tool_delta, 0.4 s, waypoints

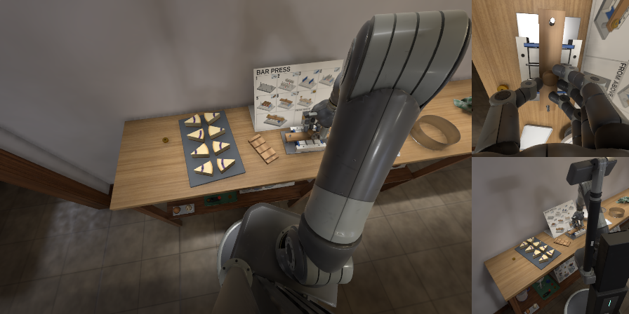R 364 663 495, -2 100 9, -10 -9 99, 25, tips 0 -26 176, 30 12 178, 0 22 178, -30 8 176. Base. Camera 755, 0 88 47, 100 0 0

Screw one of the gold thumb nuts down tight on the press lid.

R476501460501500470519t500492500i500520500m500510500r500523502 B500500500
